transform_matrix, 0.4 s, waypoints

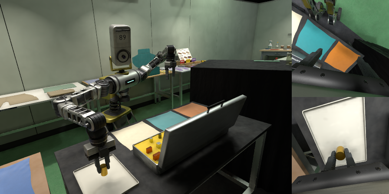R 379 -573 76, 0 0 -100, 37 93 0, 27. L 299 280 282, 0 0 -100, 0 100 0, 110. Base. Camera 855 -955 557, -52 80 -31, 85 53 -6
right matrix: -0.929 0.369 0.002 0.379 0.369 0.929 -0.003 -0.573 -0.003 -0.002 -1.000 0.076; gripper: 0.027
left matrix: -1.000 0.000 0.000 0.299 0.000 1.000 0.000 0.280 0.000 0.000 -1.000 0.282; gripper: 0.110
base: 0.000 0.000 0.000

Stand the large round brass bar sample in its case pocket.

right matrix: -0.929 0.369 0.001 0.398 0.369 0.929 -0.003 -0.543 -0.002 -0.002 -1.000 0.136; gripper: 0.021
